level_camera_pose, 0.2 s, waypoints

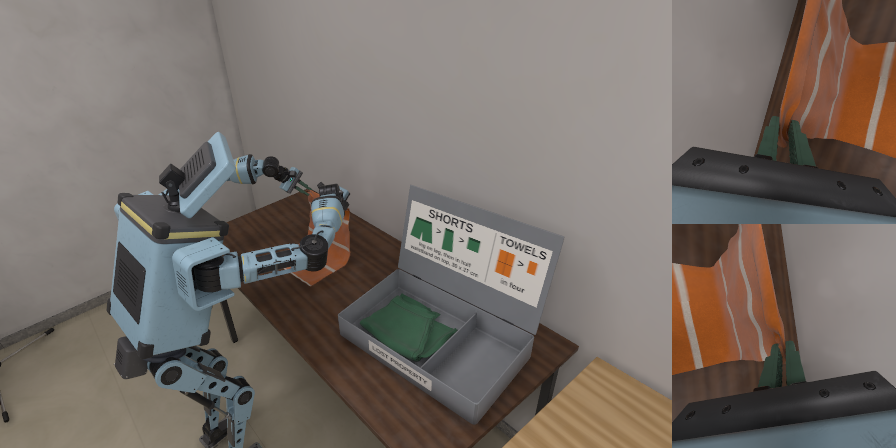R -61 988 1700, 19 71 68, 57 -64 51, 7. L -222 993 1883, 68 72 13, -57 64 -51, 15. Base. Camera 1267, -5 53 85, 100 9 0
R485747675519571568557436551007 L444748721568572513443564449015 B500500500

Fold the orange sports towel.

L444748721568572513443564449008
